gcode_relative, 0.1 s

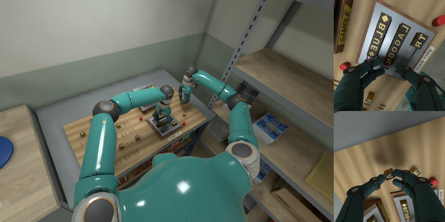R 571 -313 934, 2 0 -100, -100 -5 -2, 15, tips 0 -17 146, 12 16 147, -12 14 145. L 452 -120 918, 0 -1 -100, -80 -60 0, 26, tips 0 22 145, 12 -23 146, -12 -17 145. Base. Camera -44 157 1657, 57 -34 -75, -38 -92 14

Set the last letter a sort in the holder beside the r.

T1 G91 G1 X-14.9 Y15.2 Z1.2 A0.3 B-0.9 C-0.9 S0.0
T1 M100 (index) 0.0 -1.9 -0.3
T1 M100 (middle) 0.0 -1.4 -0.1
T2 G91 G1 X-3.7 Y13.9 Z4.3 A0.0 B0.0 C0.0 S31.0
